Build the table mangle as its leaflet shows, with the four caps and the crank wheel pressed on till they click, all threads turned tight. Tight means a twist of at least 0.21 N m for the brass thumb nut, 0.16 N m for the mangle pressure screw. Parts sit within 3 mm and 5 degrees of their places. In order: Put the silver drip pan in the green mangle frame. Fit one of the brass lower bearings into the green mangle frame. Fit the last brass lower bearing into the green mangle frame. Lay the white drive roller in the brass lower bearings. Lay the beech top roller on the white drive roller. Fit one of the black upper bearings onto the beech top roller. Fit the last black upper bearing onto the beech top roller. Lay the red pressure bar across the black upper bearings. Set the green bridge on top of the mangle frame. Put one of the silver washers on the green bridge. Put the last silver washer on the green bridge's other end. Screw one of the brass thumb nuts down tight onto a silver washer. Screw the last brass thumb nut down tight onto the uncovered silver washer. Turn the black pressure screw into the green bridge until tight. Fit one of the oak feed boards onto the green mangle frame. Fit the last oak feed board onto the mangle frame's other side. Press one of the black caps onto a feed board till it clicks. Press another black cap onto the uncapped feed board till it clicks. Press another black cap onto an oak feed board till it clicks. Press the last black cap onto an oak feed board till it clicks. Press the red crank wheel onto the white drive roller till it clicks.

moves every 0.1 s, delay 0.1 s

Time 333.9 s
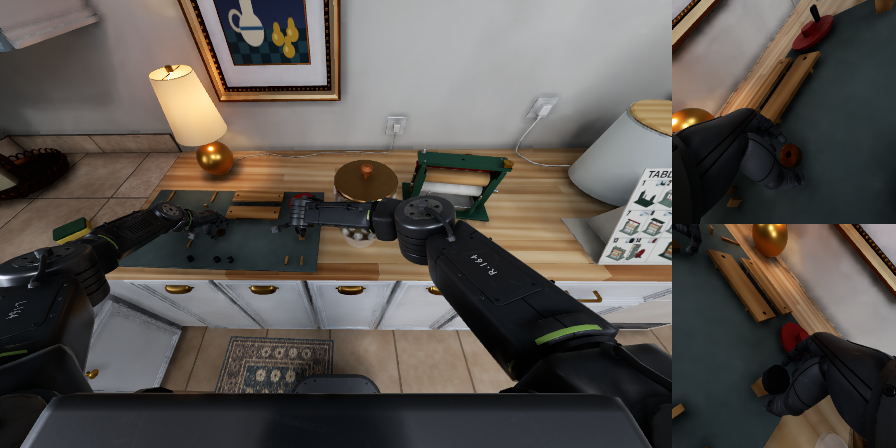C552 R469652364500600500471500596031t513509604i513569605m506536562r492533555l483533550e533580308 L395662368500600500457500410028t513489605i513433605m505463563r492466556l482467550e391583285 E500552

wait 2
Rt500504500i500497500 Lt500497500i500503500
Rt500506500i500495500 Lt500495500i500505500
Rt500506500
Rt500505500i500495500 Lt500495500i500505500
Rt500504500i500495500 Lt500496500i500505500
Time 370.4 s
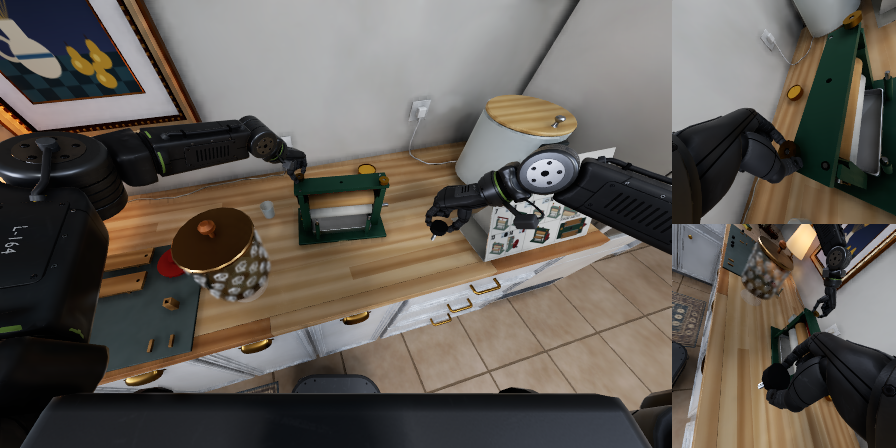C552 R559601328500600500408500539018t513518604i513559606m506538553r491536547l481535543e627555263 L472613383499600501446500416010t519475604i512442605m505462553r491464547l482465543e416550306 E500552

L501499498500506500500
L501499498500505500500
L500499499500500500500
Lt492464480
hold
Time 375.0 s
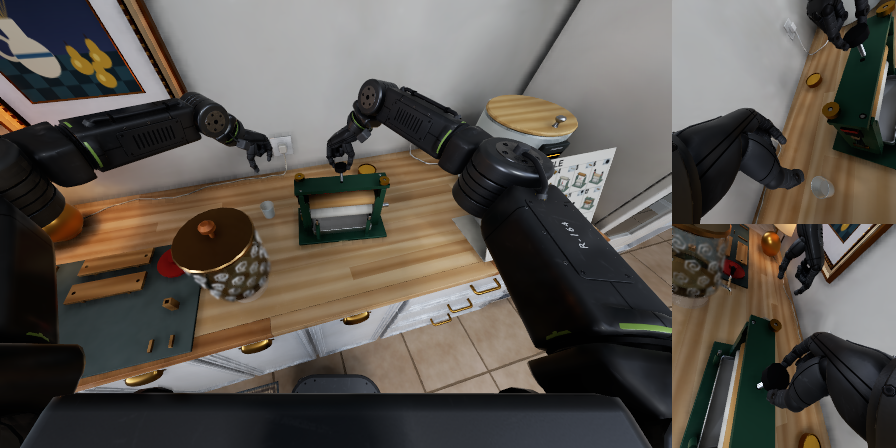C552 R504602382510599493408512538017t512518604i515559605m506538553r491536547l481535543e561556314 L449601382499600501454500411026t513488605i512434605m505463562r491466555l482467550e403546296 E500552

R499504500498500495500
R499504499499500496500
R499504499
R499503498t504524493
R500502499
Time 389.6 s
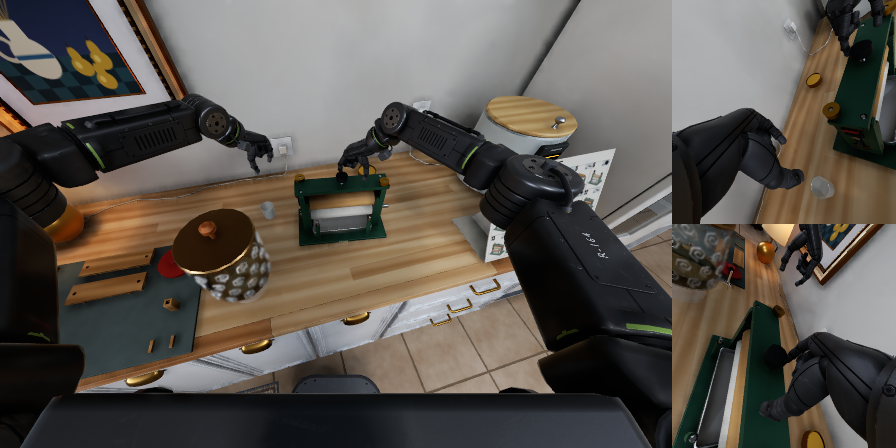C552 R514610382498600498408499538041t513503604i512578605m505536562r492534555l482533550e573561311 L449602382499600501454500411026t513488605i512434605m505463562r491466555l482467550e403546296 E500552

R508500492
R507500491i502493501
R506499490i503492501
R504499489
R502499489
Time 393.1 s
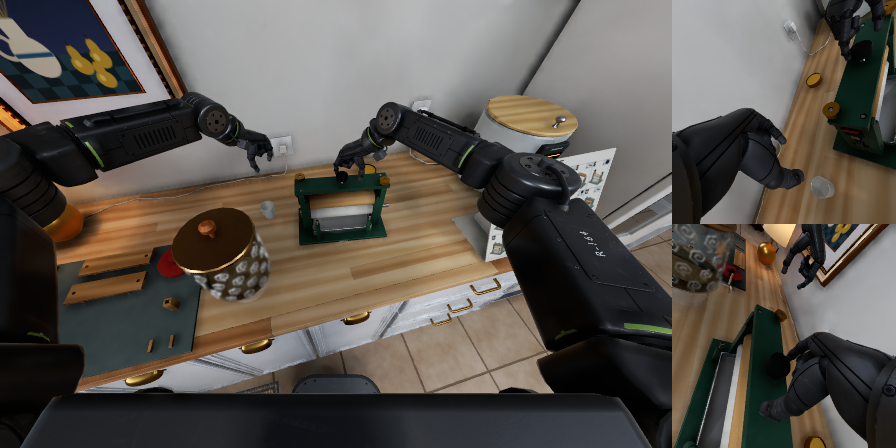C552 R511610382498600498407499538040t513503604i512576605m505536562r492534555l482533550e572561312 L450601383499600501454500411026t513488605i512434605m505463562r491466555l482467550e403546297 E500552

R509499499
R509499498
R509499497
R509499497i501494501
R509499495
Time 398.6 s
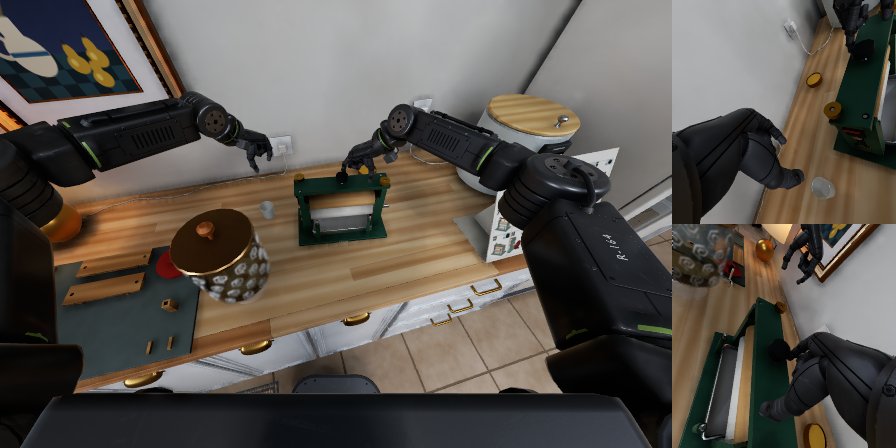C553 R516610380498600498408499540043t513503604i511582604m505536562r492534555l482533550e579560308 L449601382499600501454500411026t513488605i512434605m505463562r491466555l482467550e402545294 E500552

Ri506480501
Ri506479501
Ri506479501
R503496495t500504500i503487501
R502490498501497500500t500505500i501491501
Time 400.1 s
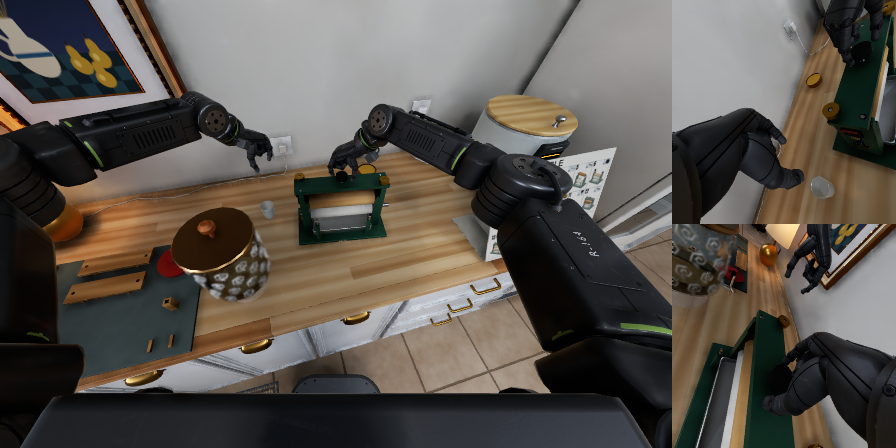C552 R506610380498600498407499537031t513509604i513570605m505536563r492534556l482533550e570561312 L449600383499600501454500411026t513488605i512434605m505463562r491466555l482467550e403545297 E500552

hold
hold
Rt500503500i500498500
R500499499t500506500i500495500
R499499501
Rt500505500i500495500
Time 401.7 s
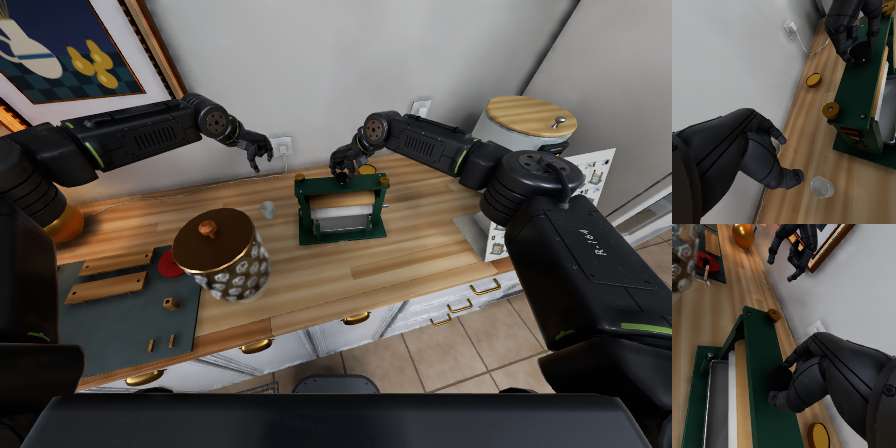C552 R505611381498600498418500557016t509518604i513558605m505536560r492534553l482533548e572560312 L449601383499600501454500411026t513488605i512434605m505463562r491466555l482467550e403546297 E500552

R502498499500518500500r500500498
R502498499500515500500m500500497r500500498l500500498e500489501
R502498499500512500500
R502498500500509500500t514541480m500500497r500500498l500500498
R502498500500507500500
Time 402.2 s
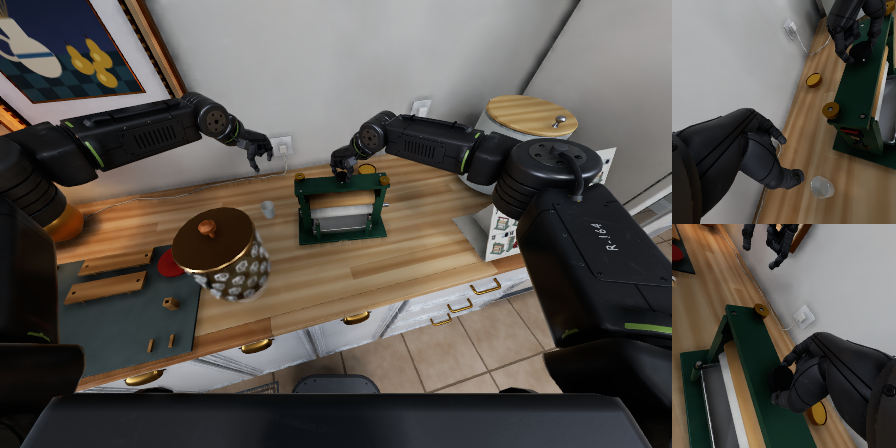C552 R505611381498600498432500573015t506519603i514558605m505536556r492534551l482533546e574555312 L450600383499600501454500411026t513488605i512434605m505463562r491466555l482467550e403546297 E500552

R503499500500507500500
R502499498500500500500m500501498r500501498l500501498
hold
Rt515541479
hold
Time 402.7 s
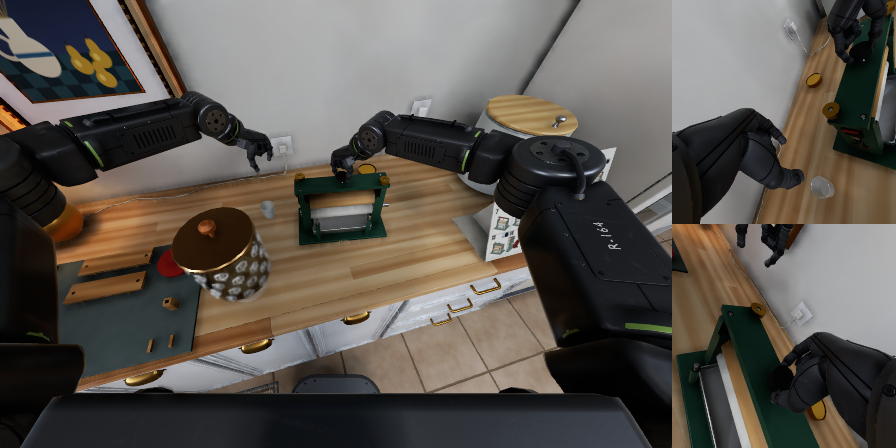C552 R505611381498600498434500575016t507519604i514558605m505537553r492535548l482535543e574554312 L450600383499600501454500411026t513488605i512434605m505463562r491466555l482467550e403546297 E500552

Rt515541479r500501499l500501500
R501499499t515540481i506462480
R501499499500499500500t508521495i501480494
R501499499500497500500t499500500i500499500r500499501l500499500
R501499498500495500500t499499500i500501500
R501499499501494500500t500499500i501502500
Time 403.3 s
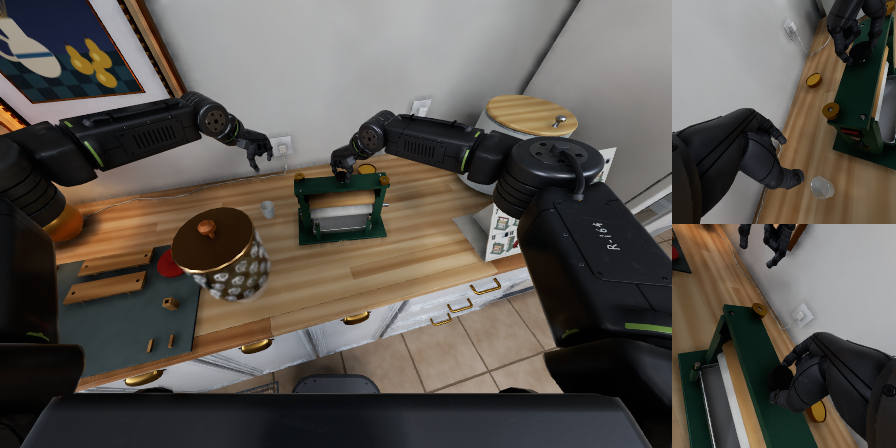C552 R505611381498600498432500573018t508518604i514559605m505537553r492535547l482535543e574555312 L449600383499600501454500411026t513488605i512434605m505463562r491466555l482467550e403546297 E500552

R502499499501493501500t500499500i500502500
R501499498500492501500t500498499i500503500
R501497498500493500500t502490499i499509500m500499504r500500503l501499502
R500494498500494500500t504493500m500500505r500499503l501499504
R501487498i499505500m500500506r500499503 L509497495500499500500
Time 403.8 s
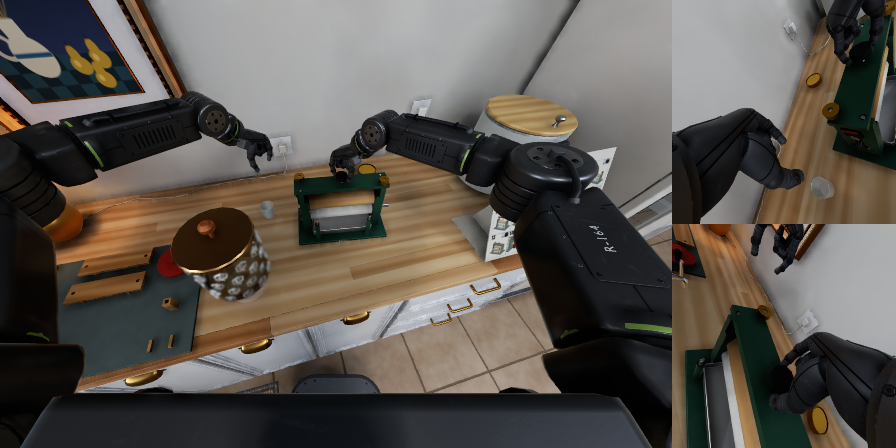C552 R505610381498600498425499566024t508514604i514564605m505537553r492534549l482534543e573556312 L449600383499600501454500411026t513488605i512434605m505463562r491466555l482467550e403546297 E500552

R501479498t503500501i499500500m500500505r500500504 L522495490500498500500
R508472492500503500500m500500504l500500501 L538491485500497500500
R518469481500508500500m500500503l500500501e526476492 L552489480500496500500
R531471470500513500500r500500502l500500501e542470484 L561487477500495500500
R541476460500517500500l500500501e551471477 L565487475500494500500
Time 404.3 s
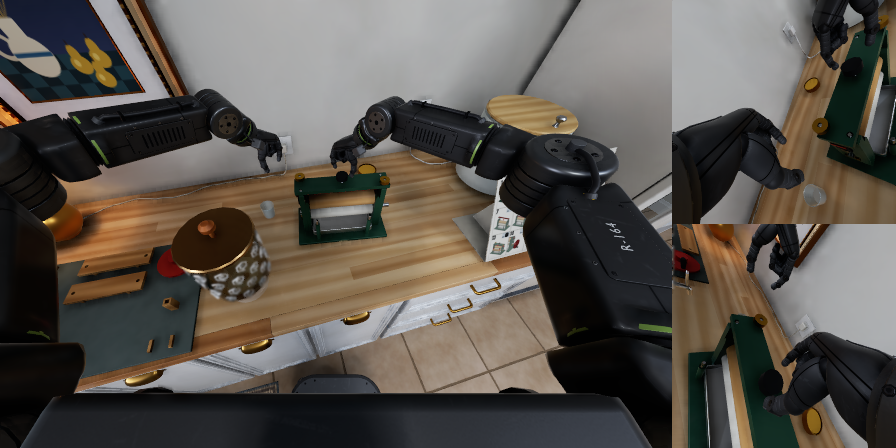C552 R507602379498600499425499566030t512509604i513568605m505537561r492534554l482533547e578552311 L460598379499600501456500410026t513488605i512434605m505463562r491466555l482467550e406543298 E500552

R546481455500520500500l500500501 L565486475500494500500
R547483453499522499500l500500502 L565486475500494499500e536484516
R547484452499522499500 L564486475500494499500e539484515
R547484452499522499500 L564487475500494499500e543485515
R547483453499522499500 L562487476500494499500e544487513
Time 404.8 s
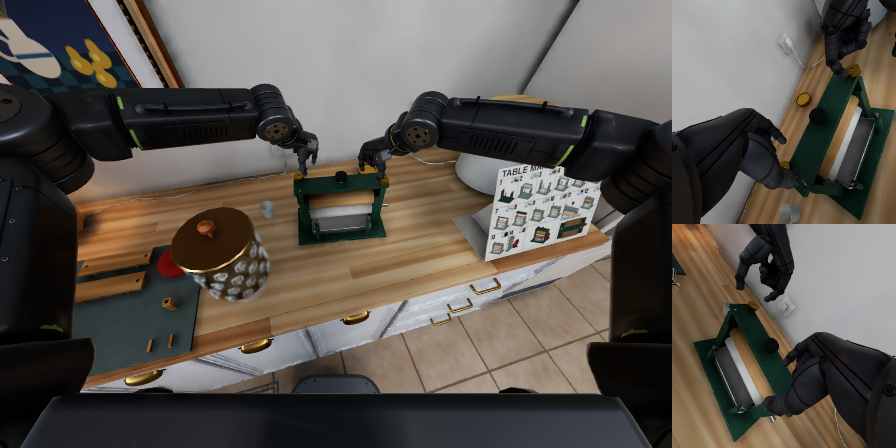C552 R525594362498600500446499584030t512510604i513568605m505537562r492534555l482533549e599541299 L486593370499600501464500407026t513488605i512434605m505463562r491466555l482467550e417535304 E500552

R547483453499522499500 L560488476500495499500e546489512
R547484453499522499500 L552489479500496500500
R546484452499522499500 L542491483500497500500
R545484453499521499500 L527494488
R543484455499521499500 L513496493500498499500
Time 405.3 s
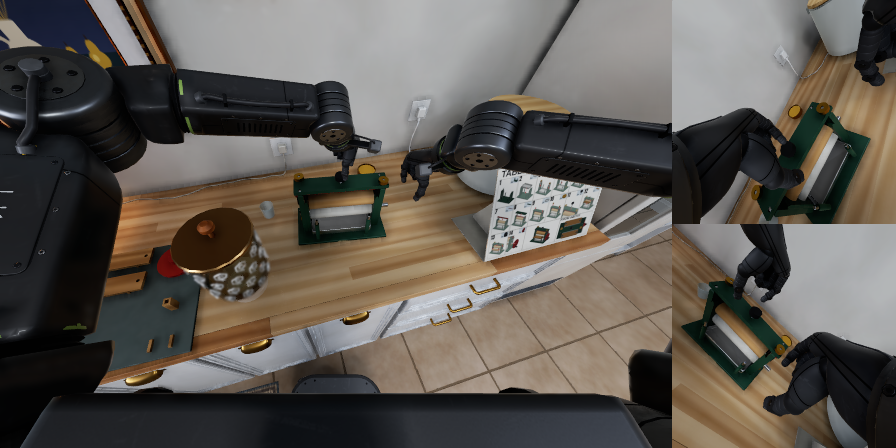C552 R545587343499600501476499597030t512510604i513568605m505537562r492534555l482533550e616539281 L510589361499600500471500404026t513488605i512434605m505463562r491466555l482467550e434531309 E500552

R537486461499518499500
R529489469499515499500
R519493479499510499500 L498500499
hold
R503498495499502499500
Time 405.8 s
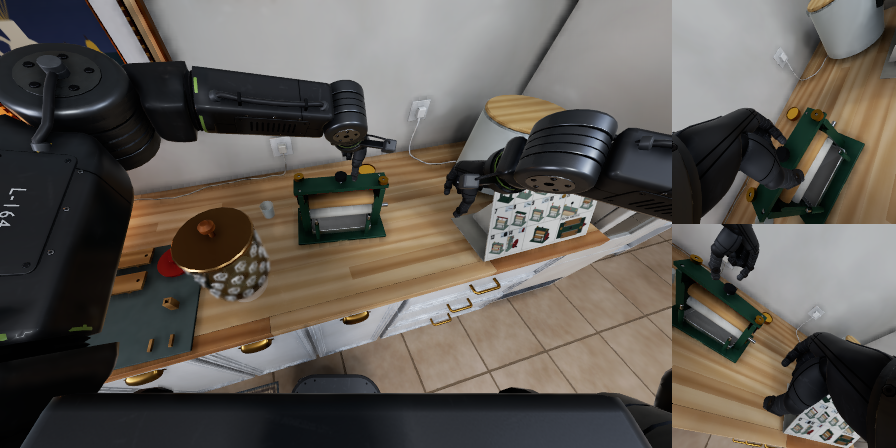C552 R560582329499600501500499600030t512510604i513568605m505537562r492534555l482533550e625542266 L514588360500600500473500404026t513488605i512434605m505463562r491466555l482467550e437530310 E500552

R500499498
hold
hold
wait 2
L498499499
R498500499
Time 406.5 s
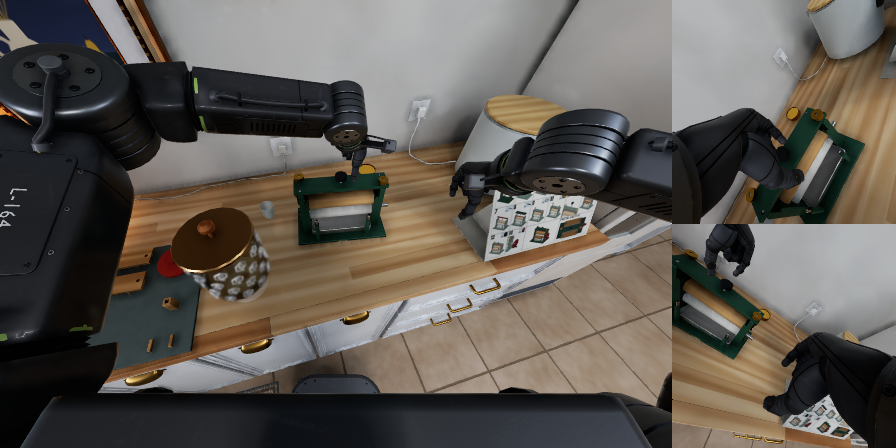C552 R561582328500600500501500600030t512510604i513568605m505537562r492534555l482533550e626542265 L514588360500600500473500404026t513488605i512434605m505463562r491466555l482467550e437531309 E500552

hold
L498499499
hold
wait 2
Lt500502500i501496501m499500504
Lt500510501i503488502m499496521
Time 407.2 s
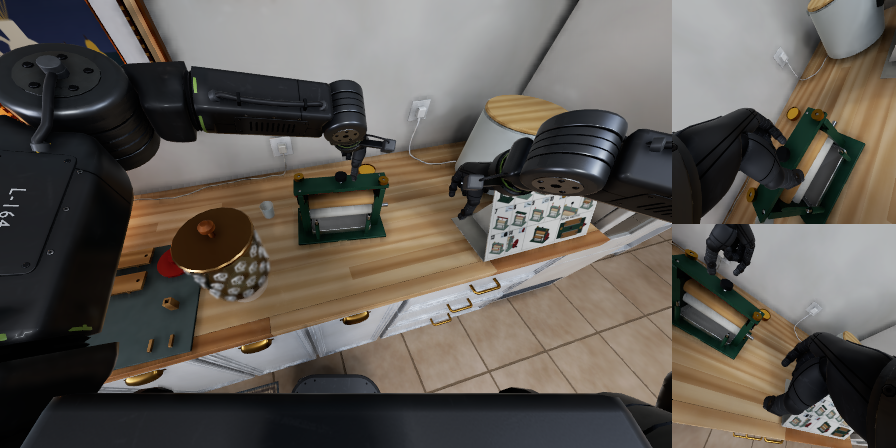C552 R561582328500600500501500600030t512510604i513568605m505537562r492534555l482533550e626542265 L514588360500600500473500404026t513488605i512434605m505463562r491466555l482467550e437530309 E500552

Lt500518500i504482500m499477537
Lt500520498i506484499m499457537
Li505488498m499456522
Lt500507498m502467506
Lm502484500
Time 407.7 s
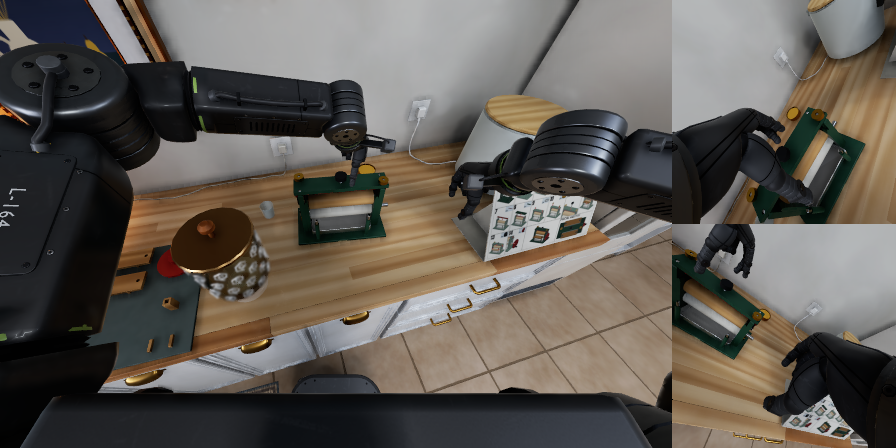C552 R561582328500600500501500600030t512510604i513568605m505537562r492534555l482533550e626542265 L514588360500600500473500404079t513509604i519412605m504421606r491466555l482467550e437530309 E500552

hold
hold
Rt500498501i500503501m500500504
Rt500492501i502510501m499503519
Rt500485500i505516500m499523537
Rt501483498i505515498m500544537
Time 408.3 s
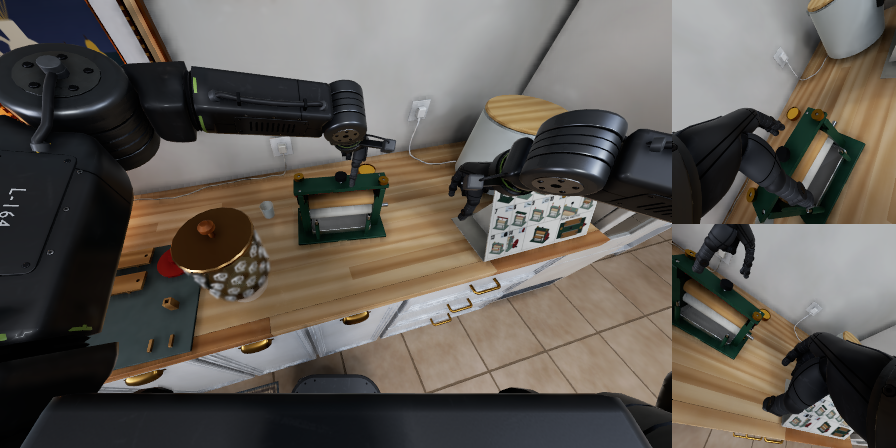C552 R561582328500600500501500600035t512507605i513572606m505536568r492534555l482533550e626542265 L514588360500600500473500404080t513510603i520412605m505411605r491466555l482467550e437530309 E500552

Ri503511498m501548524
Ri503505498m501531506
Rt500497499m501515500
hold
Ri501503499
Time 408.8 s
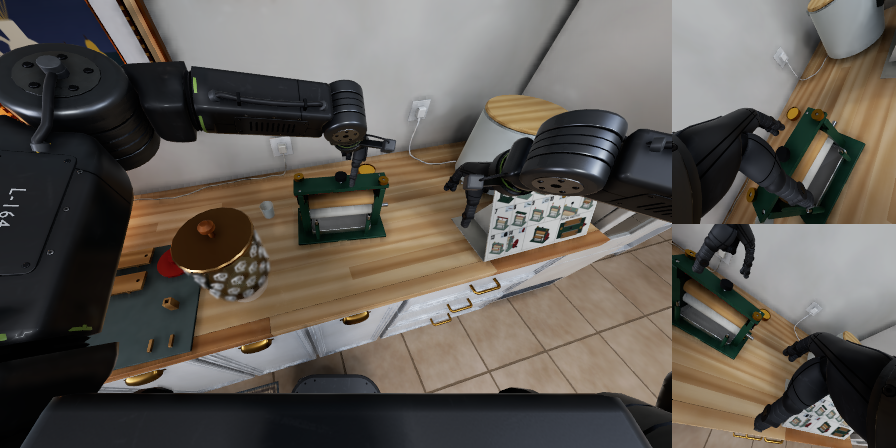C552 R561582328500600500501500600080t513490603i519586605m505586605r492534555l482533550e626542265 L514588360500600500473500404080t513510603i520412605m505411605r491466555l482467550e437530309 E500552

B500503502
Rm500501500 B500509506
B499518512
R494498499 B499527518
B499535524
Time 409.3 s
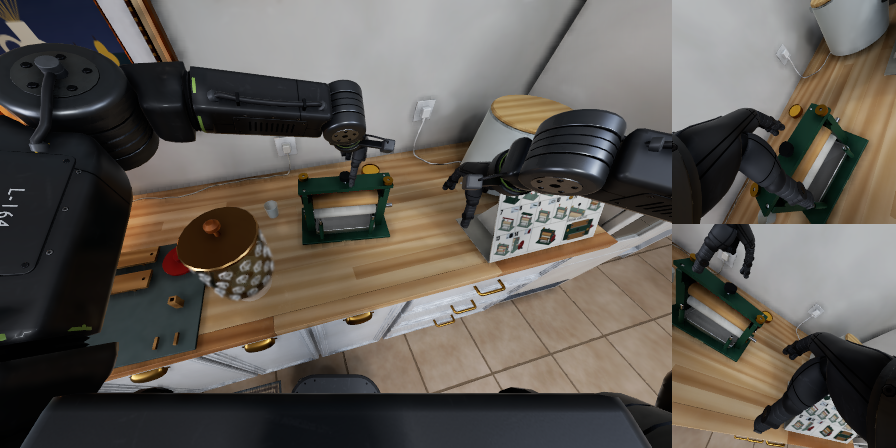C552 R560582328499600500501500600080t513489603i520588605m505590605r492534555l482533550e623542265 L513588360499600500473500404080t513510603i520412605m505411605r491466555l482467550e434530309 E500552

B499543529
B498550534
B497556537
B497560541
B497566542
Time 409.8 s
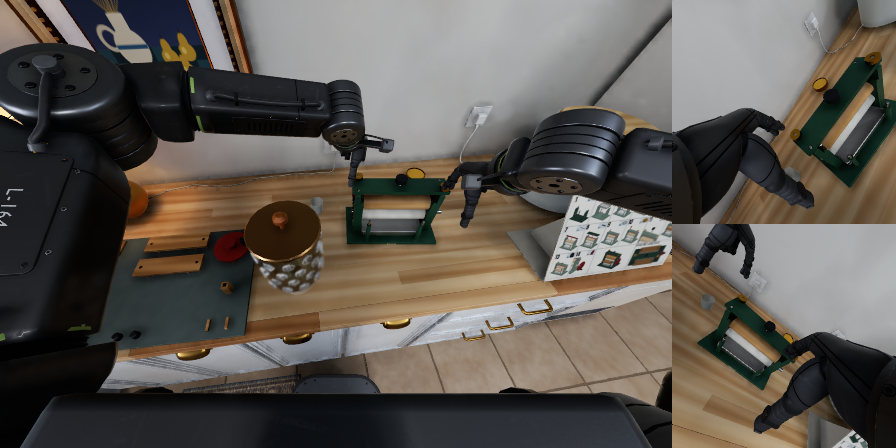C552 R560582327500600500502500600080t513489603i520588605m505590605r492534555l482533550e624542264 L513588360500600500473500404080t513510603i520412605m505411605r491466555l482467550e435531308 E500552

B496569546
L476500498500500498500 B495569547
L479503504 B496569548
B497568546
B497565543
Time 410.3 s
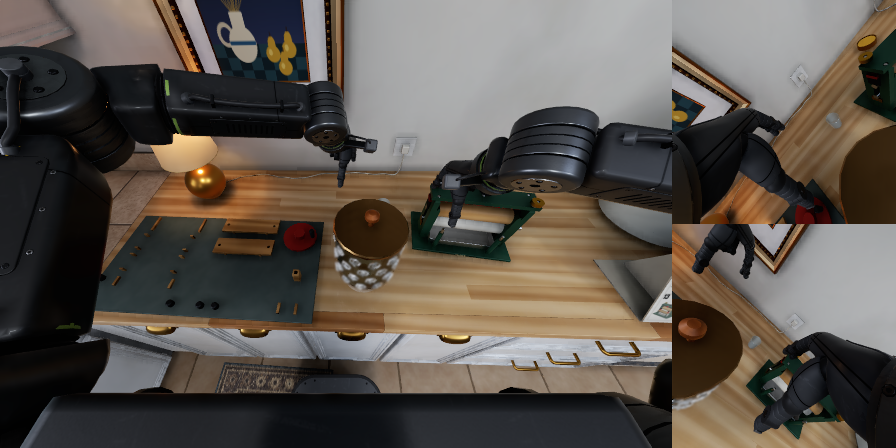C552 R553581328501600501501499600080t513489603i520588605m505590605r492534555l482533550e617539272 L506588360501600500473501404080t513510603i520412605m505411605r491466555l482467550e424531308 E500552

B496561541
B496556539
B497551536
B498547534
B499541528
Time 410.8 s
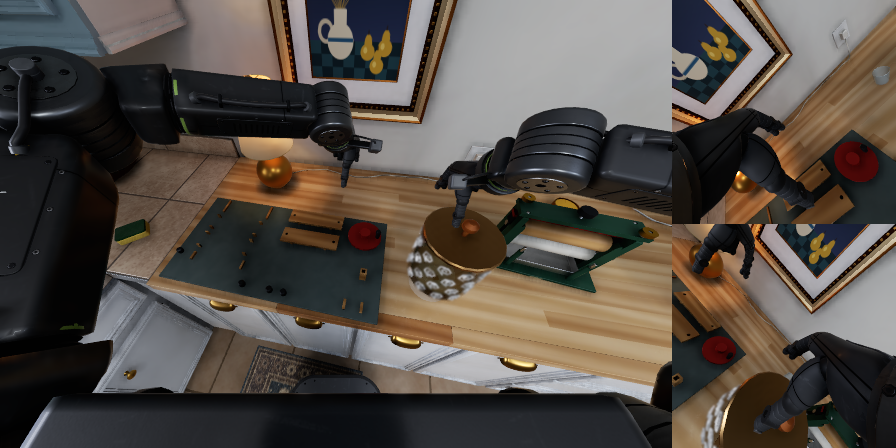C552 R555581329500600501501499600080t513489603i520588605m505590605r492534555l482533550e618541273 L508587361500600501473501404080t513510603i520412605m505411605r491466555l482467550e427532312 E500552

B500531520
B500521513
B500513507
hold
hold
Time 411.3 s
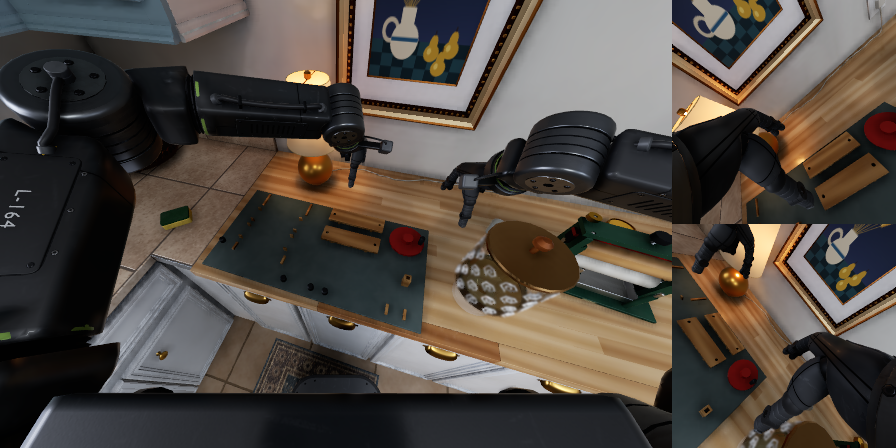C553 R561583328500600499502501600080t513489603i520588605m505590605r492534555l482533550e627543263 L514590360501600499473499404080t513510603i520412605m505411605r491466555l482467550e439532307 E500552

hold
hold
hold
hold
hold
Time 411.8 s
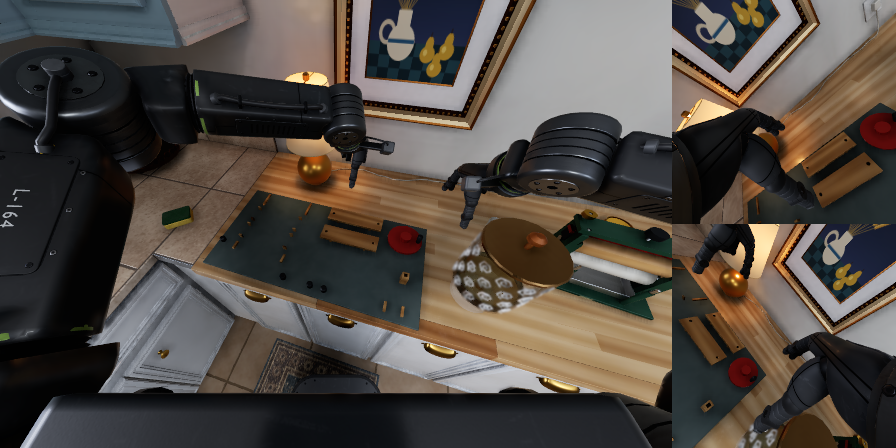C552 R560583329500600500501500600080t513489603i520588605m505590605r492534555l482533550e625544266 L513589361500600500473500404080t513510603i520412605m505411605r491466555l482467550e436533310 E500552

hold
hold
hold
hold
hold
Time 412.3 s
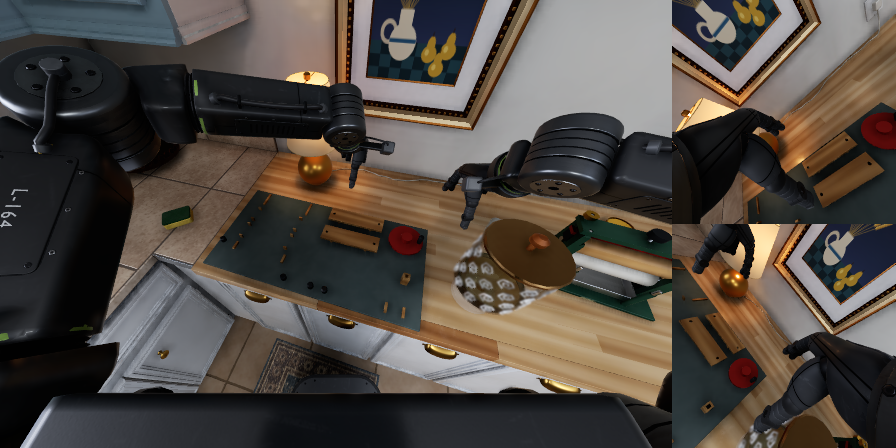C552 R561583328500600500502500600080t513489603i520588605m505590605r492534555l482533550e625544265 L513589360500600500473500404080t513510603i520412605m505411605r491466555l482467550e437532310 E500552

hold
hold
L499513498t500492502i500503501m500503500
L499526498t500490502i500508501m500508500
L499543499t500491501i500508501m500511500
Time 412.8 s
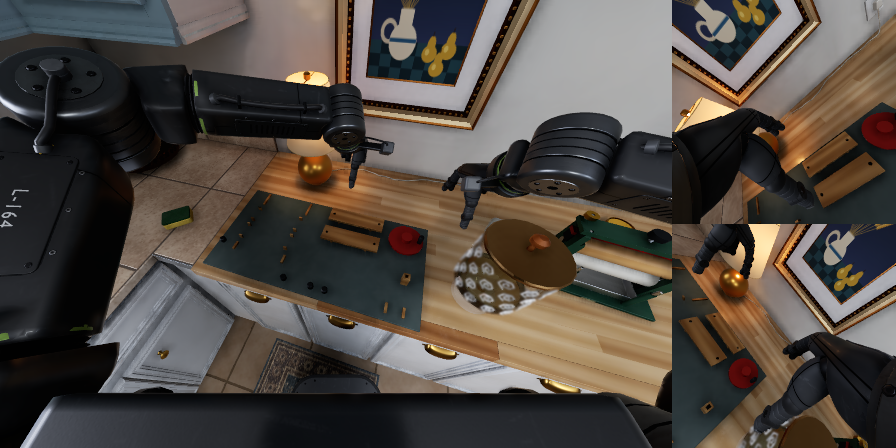C552 R560583328500600500501500600080t513489603i520588605m505590605r492534555l482533550e626543265 L513590360500600500473500404080t513509603i520412605m505411605r491466555l482467550e437533310 E500552

L499554501t500495500i500502500m500505500e507526507
L498561501i501497498m500504500e508530507
L498563501i501495498e508533506
L498563500i501496498e509535505
L498564500i500496498e510536504
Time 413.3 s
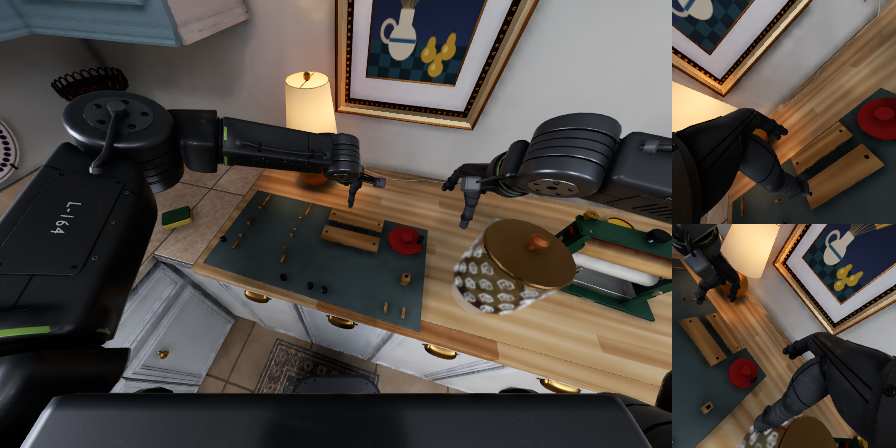C552 R560583328500600500501500600080t513489603i520588605m505590605r492534555l482533550e625543265 L513611361500600500473500404066t513500604i520421607m505421605r491466555l482467550e439544312 E500552

L498564500t500499500i500494498e511537502
L499564500t500491501i500496499m500504500r500500499e512537500
L498561501t499500500i500494498m500500499r500501500e510540498
L499556501t500501500i500498499m500499500e507544495
L498547500m500498500r500500501
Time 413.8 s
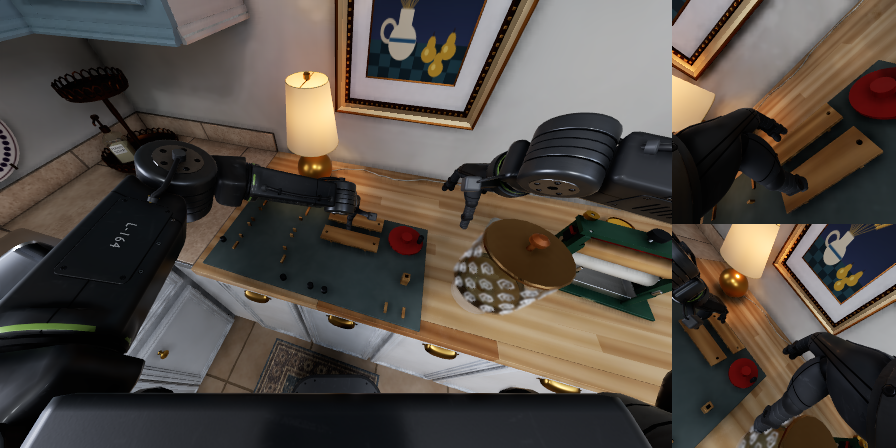C552 R560583328500600500501500600080t513489603i520588605m505590605r492534555l482533550e625543265 L513638362500600500473500404061t513495605i520419607m505424605r492466555l482467550e443561313 E500552

L498536499t500502500i501499499
L498522499501501500500i501497498
Li501497498
Lt500496500i500494498m500503500
Lt501481499i500501500m500509499r500500498l501500499
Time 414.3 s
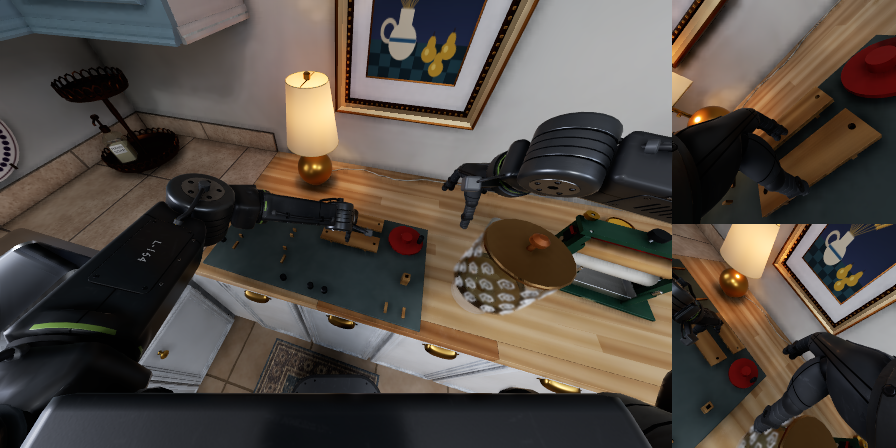C552 R560583328500600500501500600080t513489603i520588605m505590605r492534555l482533550e625543265 L513652362500600500472500404065t513499605i520421607m505422605r492466556l482467550e445572311 E500552

Lt502467496i499509501m500516498l501500498
Lt500505499i500494498m500497500r501500500l500500501
Lt499516500i501492497r500500501
Lt499522501i501489497m500489501
L500501500i501495498
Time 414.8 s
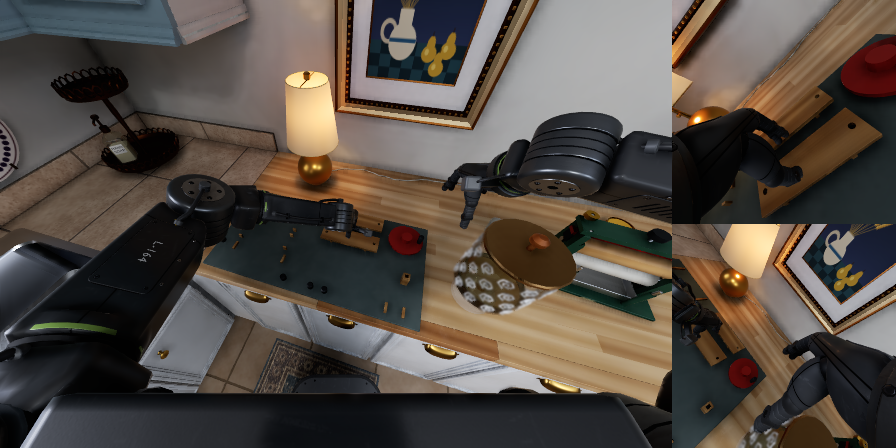C552 R560583328500600500501500600080t513489603i520588605m505590605r492534555l482533550e625543265 L513652362500600500472500404053t513490605i519423607m505426605r492466555l482467550e445572311 E500552

Li500496498
Li500496498
L499501499t500495500i500494498m500502500
Lt501481500i500501500m500509500r500500498l501500498
Lt501469497i500508501m500515498
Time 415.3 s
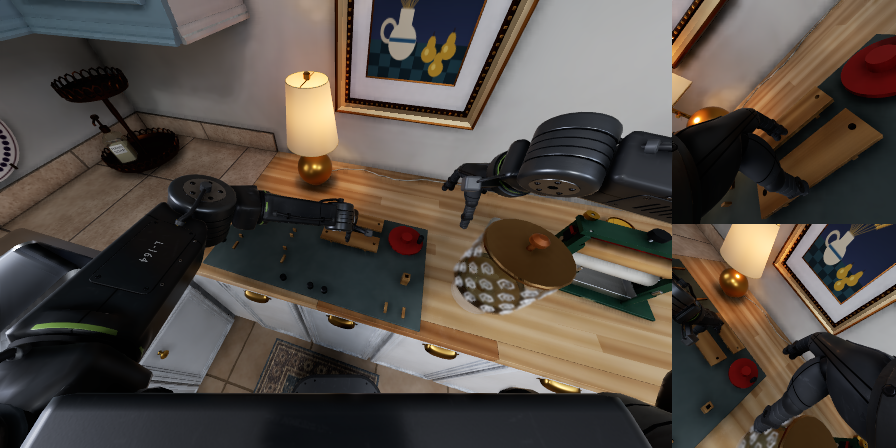C552 R560583328500600500501500600080t513489603i520588605m505590605r492534555l482533550e625543265 L513652363500600500472500404065t513499605i519420607m505422605r492466556l482467550e446573311 E500552

Lt500506500i500499499m500497500r500500501l501500500
Li501497498r500500501l500500501
Li501494497
L499505499
L499512498
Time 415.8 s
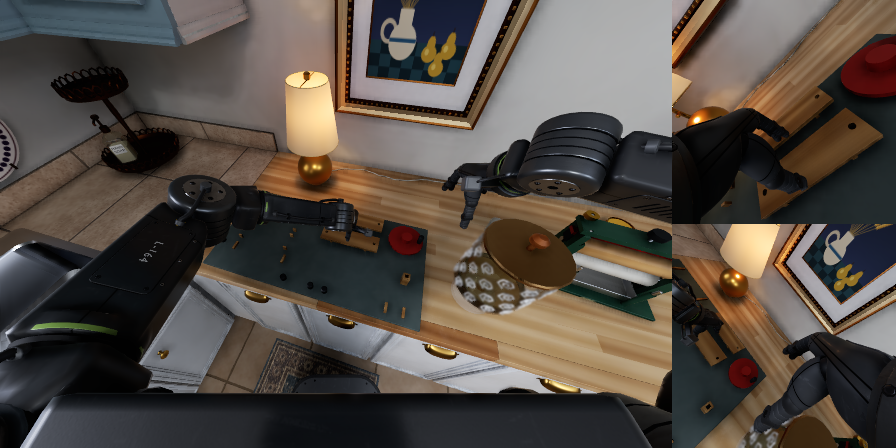C552 R560583328500600500501500600080t513489603i520588605m505590605r492534555l482533550e625543265 L513652363500600500472500404061t513497605i520424608m505423605r492466555l482467550e446573311 E500552

L499518498
L498520498
L498520498500501499500
L498519498
L499515498
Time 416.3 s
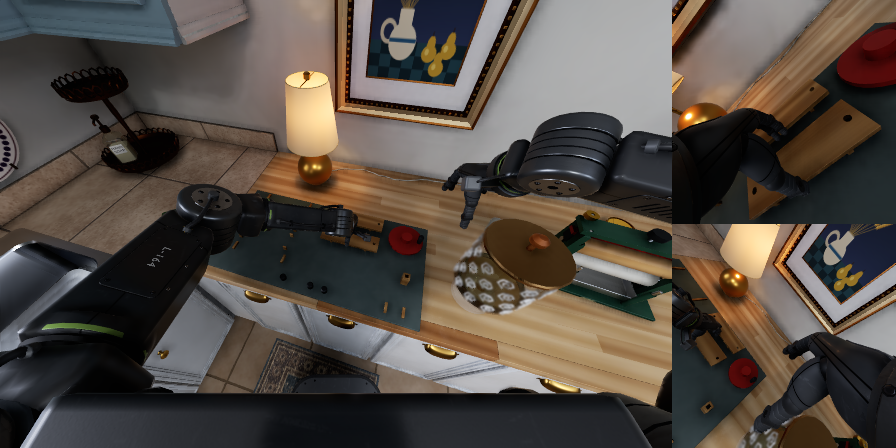C552 R560583328500600500501500600080t513489603i520588605m505590605r492534555l482533550e625543265 L513658362500600500472500404065t513500605i520422605m505422605r492466555l482467550e447577310 E500552

hold
hold
hold
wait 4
Rt500506501i500498500m500498500 Li500502500m500502500
Rt500509502i500495501m500495500 Lt500497500i500505500m500505500
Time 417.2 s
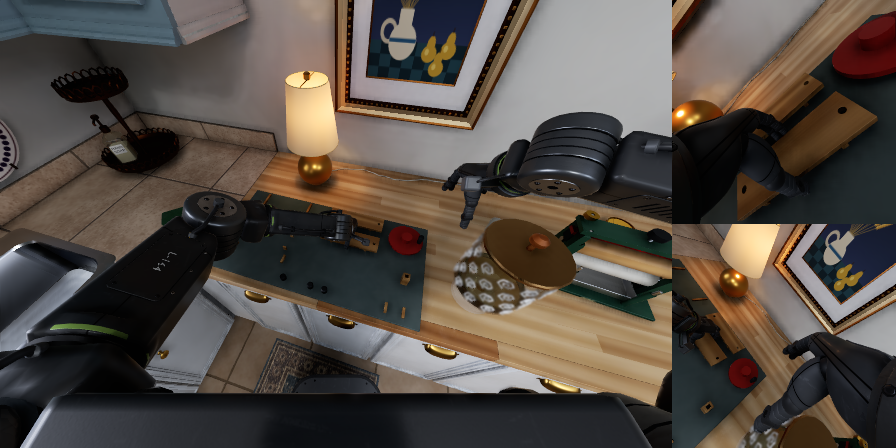C552 R560583328500600500501500600080t513489603i520588605m505590605r492534555l482533550e625543265 L513662362500600500471500404065t513500605i520422605m505422605r492466555l482467550e448580309 E500552

Ri500495500
Ri500499499m500495500 Lt500497500i500505500m500505500
Rt500501500i500502499m500495500 Lt500497500i500505500m500505500
Ri500503498 Lt500497500i500505500m500505500
Ri500503498 Lt500501500i499500500m500502500
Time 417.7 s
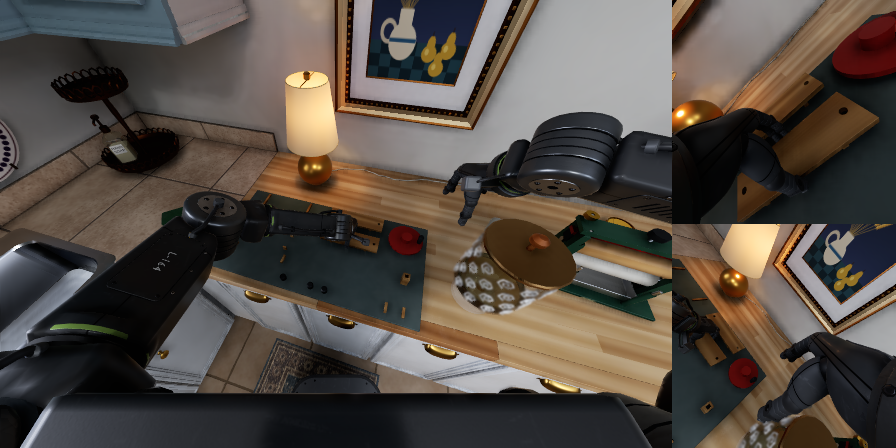C552 R560583328500600500501500600070t513498605i519579607m505583605r492534555l482533550e625543265 L513662362500600500471500404056t513497605i520428605m505428605r492466555l482467550e448580309 E500552

Ri501503498 Lt500495500i500502500m500502500
Rt500505501i500505499m500497500 Lt500487500i499505500m500504499r500500498l500500498
Rt499500500i501507498m500499500 Lt500481499i500508499m500507498
Rt500499500i500503498 Lt501483499r500500497l501500498
Rt500498499i500501499m500501500 Lt501483499i499510499m500509499l501500498
Ri500500499m500501500 Lt501483499r500500498
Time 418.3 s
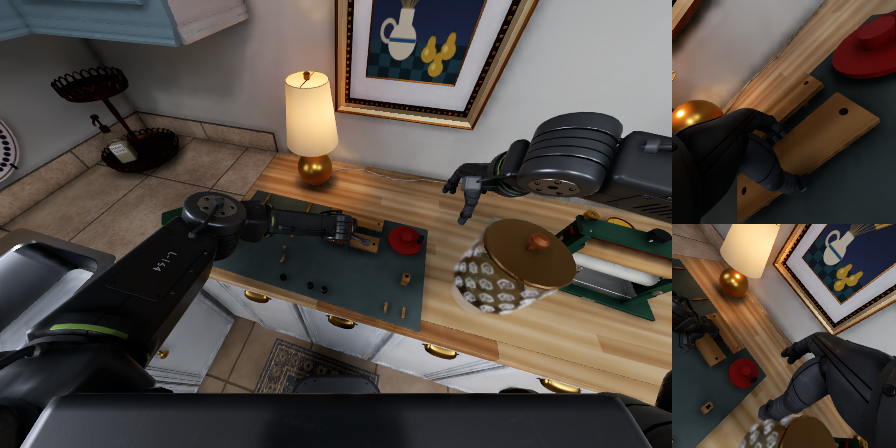C552 R560583328500600500501500600069t512499605i520582606m505580605r492534555l482533550e625543265 L513662362500600500471500404053t513495605i520430605m506429605r492466553l482467548e448580309 E500552

Ri500502499 Lr500500498l500500498
Ri500503498 Lr500500498l500500498
Rt500502500i500505498m500499500
Rt500513501i500502500m500494500r500500499l500500499 Lr500500498l500499498
Rt500499500i501504498m500501500r499500500l500499500
Rm500502500
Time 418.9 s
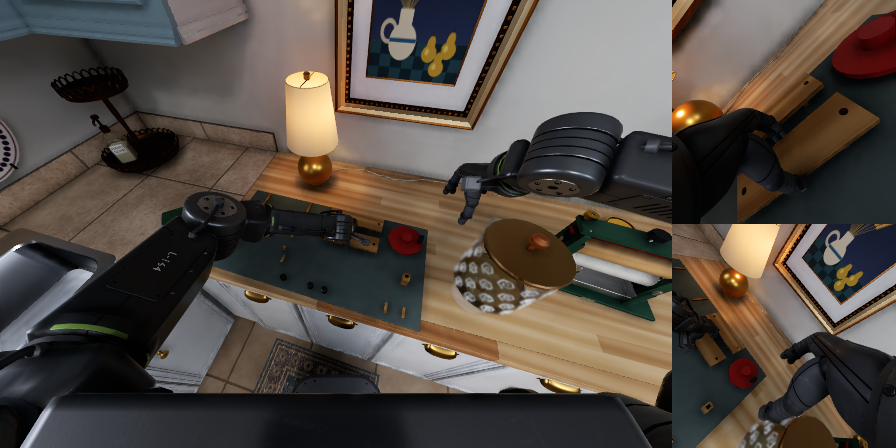C552 R560583328500600500501500600065t513501605i519580607m505579605r492534555l482533550e625543265 L513662362500600500471500404053t513495605i520430605m506430605r492467550l482467545e448580309 E500552

Ri501500499r500500501 Lr500499499l500499499
hold
Rt500499500
hold
Lt502483499r500499499l500500499
R498501499
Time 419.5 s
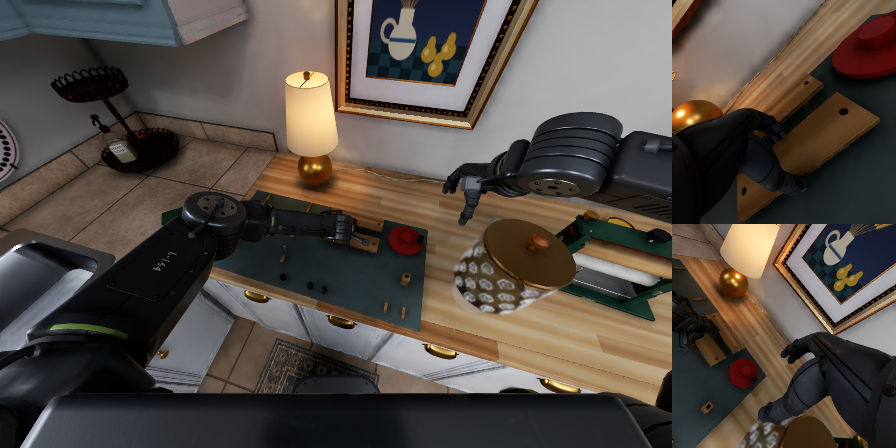C552 R560583328500600500501500600070t513498604i520581606m505581605r492534556l482532550e625543265 L513662362500600500471500404053t513495605i520430605m506430605r492466548l482465543e448580309 E500552

R494508504500501500500
R489517512500502500500
R482529522500503500500
R477538529500504500500
R473544533500505500500 L499497500
